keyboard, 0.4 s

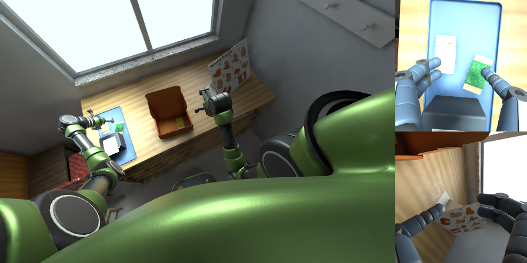R 31 595 473, -31 45 84, -16 -89 42, 48, tips 0 -33 129, 12 32 131, -12 32 131. L -607 774 402, -22 91 35, 89 4 45, 66, tips 0 43 146, 12 -41 146, -12 -41 146. Base. Camera 1645, 0 91 41, 100 0 0

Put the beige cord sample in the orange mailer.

R> x1 L> a29 f14 w4 q1 x1
